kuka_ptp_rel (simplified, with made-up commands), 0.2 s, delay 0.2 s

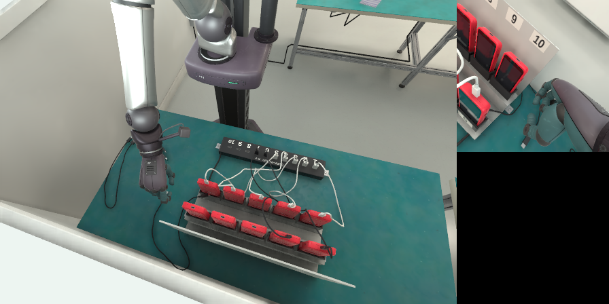R joints 12 37 3 113 -69 -21 50, 558 3 143, 7 11 -99, 96 26 9, 9, tips 17 30 106, 18 65 108, 6 44 74, -10 40 66, -22 39 60. Torso joints 743. Base. Camera 678 256 754, -42 -18 -89, -28 96 -6

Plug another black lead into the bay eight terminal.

PTP_REL {A1 1.60, A2 6.88, A3 0.62, A4 -2.10, A5 4.07, A6 -4.61, A7 -1.15}
GRIP(9.3)
SET_torso({t1 1.1})
